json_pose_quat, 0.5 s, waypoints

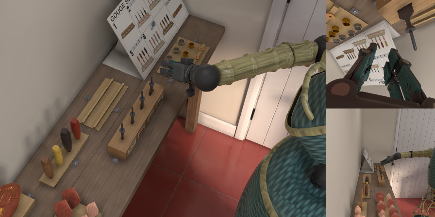R 732 -183 164, 82 -8 -57, 35 86 38, 26. Base. Camera -61 630 1497, 41 -41 -81, -68 -74 3
{"arm": {"position": [0.732, -0.183, 0.164], "rotation": [0.457, 0.252, 0.848, 0.091], "gripper": 0.026}, "base": [0.000, 0.000, 0.000]}

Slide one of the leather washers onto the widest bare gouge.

{"arm": {"position": [0.740, -0.250, 0.114], "rotation": [0.232, 0.424, 0.874, 0.043]}}
